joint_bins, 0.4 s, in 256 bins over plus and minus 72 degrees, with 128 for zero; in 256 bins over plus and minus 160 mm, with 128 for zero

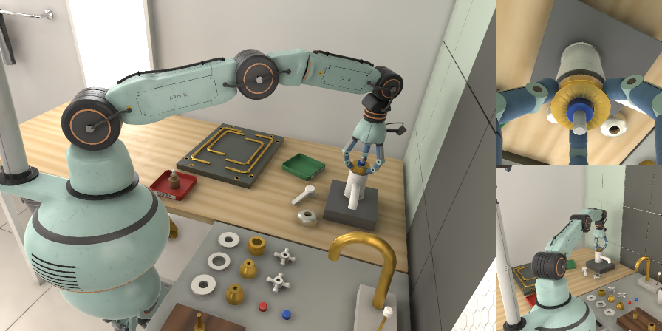R joints 61 68 31 6 79 127, 334 -617 154, 1 1 -100, -99 16 -1, 45, tips 0 -29 146, 26 16 146, -28 15 146. Torso joints 301. Base. Camera -609 -526 696, 81 22 -54, 29 -96 4

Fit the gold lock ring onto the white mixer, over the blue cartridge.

128 127 130 128 126 191 54 128 128 128 128 127 127 128 128 128 128 128 128 128
